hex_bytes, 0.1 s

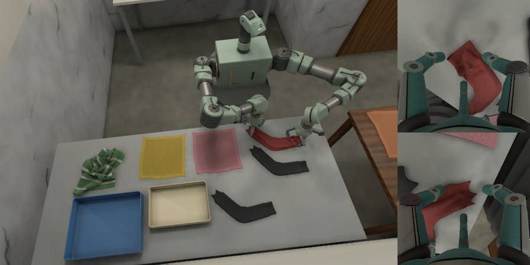R 247 1193 673, 0 100 0, 22 0 98, 80, tips 0 -48 146, 41 24 146, -41 23 146. L 494 1195 599, 0 100 1, 7 1 -100, 79, tips 0 47 147, 41 -24 147, -41 -24 147. Base. Camera 2029, -5 88 48, 100 5 0

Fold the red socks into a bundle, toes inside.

7FE80A7C48008008006F18008008008008008008008008008077FE7B4800800800700800800800800800800800800800800800800
